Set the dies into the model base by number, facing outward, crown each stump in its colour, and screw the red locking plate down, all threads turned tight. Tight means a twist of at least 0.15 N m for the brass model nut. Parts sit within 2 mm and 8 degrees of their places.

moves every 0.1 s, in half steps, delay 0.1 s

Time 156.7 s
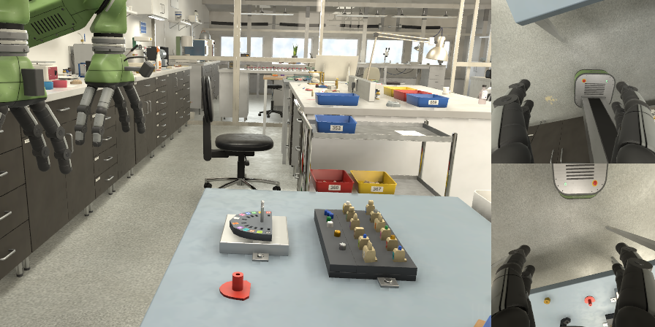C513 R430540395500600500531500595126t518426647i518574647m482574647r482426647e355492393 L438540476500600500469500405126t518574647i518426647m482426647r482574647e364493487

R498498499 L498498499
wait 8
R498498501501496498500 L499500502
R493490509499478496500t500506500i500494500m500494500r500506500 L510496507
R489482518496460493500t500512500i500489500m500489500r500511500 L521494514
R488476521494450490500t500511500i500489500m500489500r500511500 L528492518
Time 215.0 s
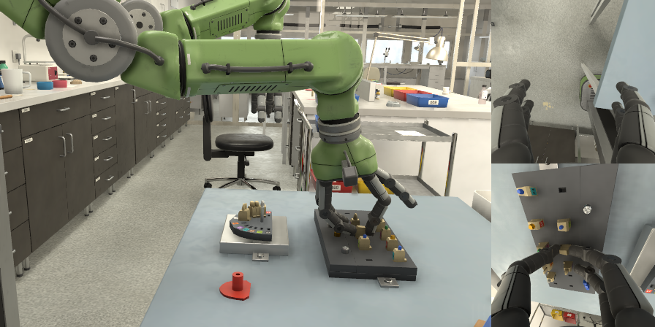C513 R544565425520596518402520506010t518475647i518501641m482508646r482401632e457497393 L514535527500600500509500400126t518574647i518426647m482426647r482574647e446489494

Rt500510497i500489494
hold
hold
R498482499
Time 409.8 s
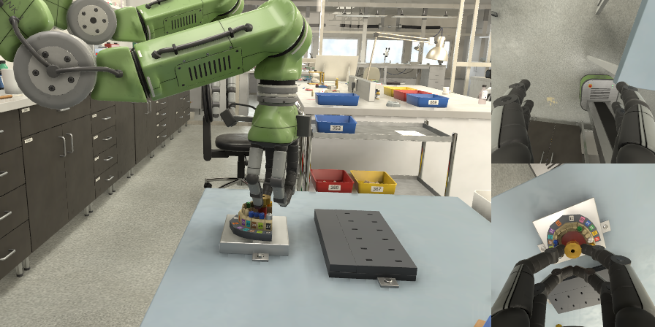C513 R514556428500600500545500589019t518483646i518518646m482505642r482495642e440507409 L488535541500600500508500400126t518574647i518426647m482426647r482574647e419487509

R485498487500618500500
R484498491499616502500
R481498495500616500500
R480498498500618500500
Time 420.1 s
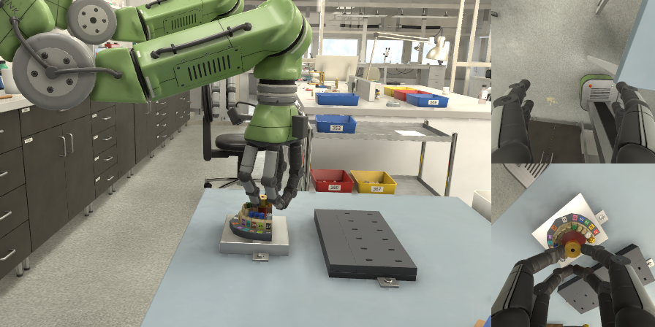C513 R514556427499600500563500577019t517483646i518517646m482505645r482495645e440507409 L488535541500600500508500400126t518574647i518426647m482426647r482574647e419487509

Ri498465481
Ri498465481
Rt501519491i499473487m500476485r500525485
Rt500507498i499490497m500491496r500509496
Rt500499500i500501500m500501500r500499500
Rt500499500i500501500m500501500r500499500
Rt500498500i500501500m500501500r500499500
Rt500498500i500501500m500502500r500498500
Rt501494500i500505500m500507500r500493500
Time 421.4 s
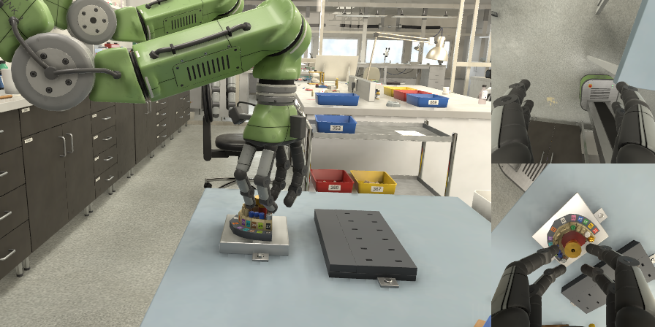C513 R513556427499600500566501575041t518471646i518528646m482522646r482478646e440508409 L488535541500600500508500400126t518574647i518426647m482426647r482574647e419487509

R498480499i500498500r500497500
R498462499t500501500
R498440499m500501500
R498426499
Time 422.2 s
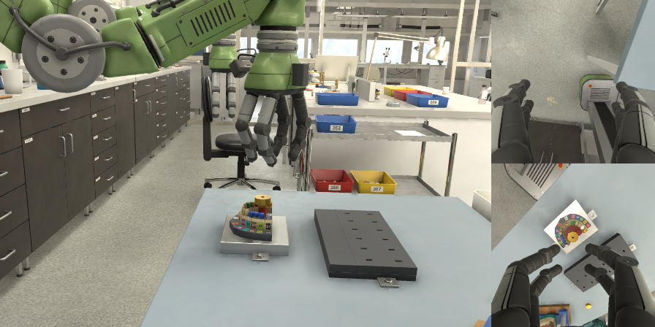C513 R513536427500600500566500575037t518473646i518527646m482526646r482474646e443502410 L488535541500600500508500400126t518574647i518426647m482426647r482574647e419487509

R497470497
hold
hold
hold
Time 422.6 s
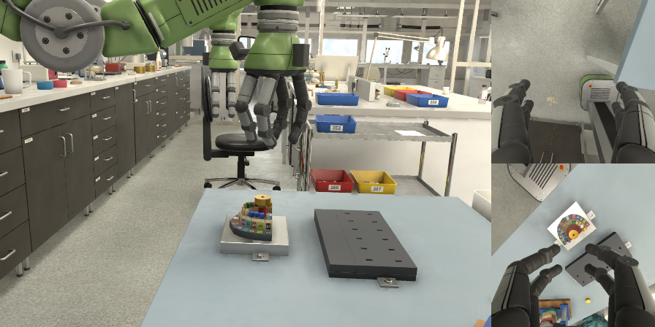C513 R513531427499600500566501575037t518473646i518527646m482526646r482474646e443496410 L488535541500600500508500400126t518574647i518426647m482426647r482574647e419487509

hold
hold
R498498499
hold
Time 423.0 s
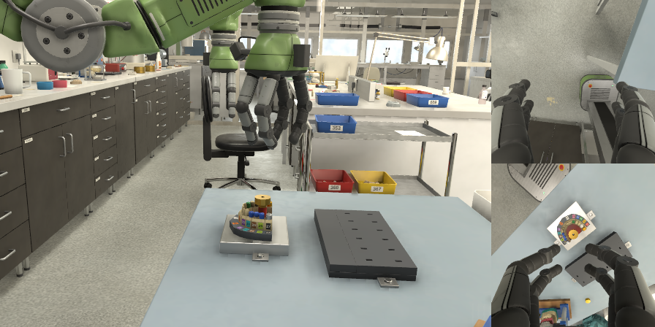C513 R513531427499600500566501575037t518473646i518527646m482526646r482474646e444496410 L488535541500600500508500400126t518574647i518426647m482426647r482574647e419487509

hold
hold
hold
hold
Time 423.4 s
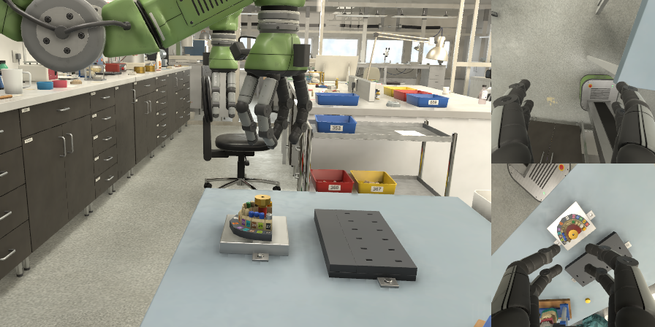C513 R513531427499600500566501575037t518473646i518527646m482526646r482474646e444496410 L488535541500600500508500400126t518574647i518426647m482426647r482574647e419487509

done
